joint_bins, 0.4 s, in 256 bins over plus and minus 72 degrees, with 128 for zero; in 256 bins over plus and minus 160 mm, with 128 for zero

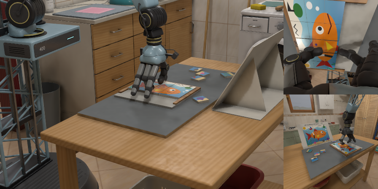R joints -16 37 -16 115 24 31 79, 652 48 53, 1 4 -100, -11 -99 -4, 45, tips 0 -35 158, 30 118 162, 0 33 160, -30 119 162. Torso joints 493. Camera 1407 -1544 667, -43 83 -35, 89 45 -3

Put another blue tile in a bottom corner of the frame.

125 132 135 116 115 135 108 78 128 128 128 128 130 127 128 128 128 128 131 126 128
